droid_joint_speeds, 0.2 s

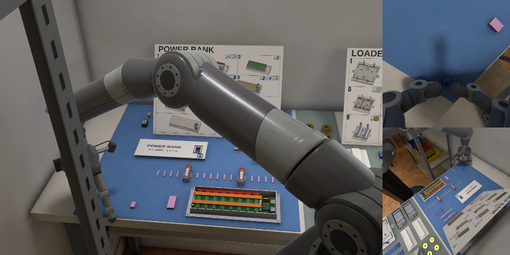R joints -4 71 21 55 -42 70 -165, 755 172 21, -3 1 -100, -98 19 3, 11, tips 0 -18 158, 30 120 161, 0 16 160, -30 122 159. Torso joints 818. Base. Camera -150 449 860, 67 -47 -57, -60 -79 -5

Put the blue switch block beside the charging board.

[0.00, 0.04, 0.00, -0.01, 0.00, -0.03, 0.01, 0.93, 0.000, 0.000, 0.000, 0.000, 0.013, -0.015, 0.000, 0.000, 0.000, 0.000, 0.000, 0.000, 0.000, 0.000, 0.000, 0.00]
